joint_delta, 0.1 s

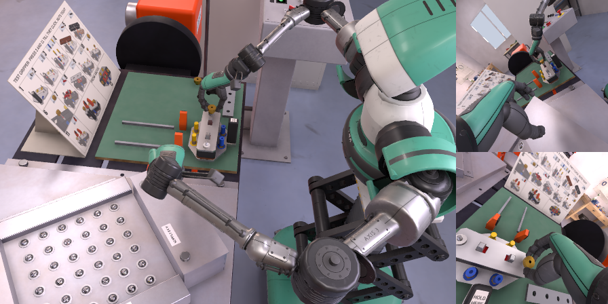R joints 110 72 -106 128 53 -72 78, 489 -245 89, -1 1 -100, 97 -24 -1, 18, tips 15 27 125, 24 61 125, 6 60 126, -9 41 57, -21 41 52. L joints 100 47 -84 81 130 -68 -60, 560 116 178, 1 -21 -98, -4 98 -21, 67, tips 15 -6 125, 24 -88 126, 6 -88 125, -10 -40 66, -21 -39 59. Torso joints 200. Base. Camera 480 752 951, -4 -68 -73, -100 -2 7

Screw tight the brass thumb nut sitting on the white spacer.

R482416515475497341728486t500502500i500499499m500499499r500500500l501500500 L498499499499500501498501t500500500i500500500m500500500r500500500l500500499 T501 B500500500
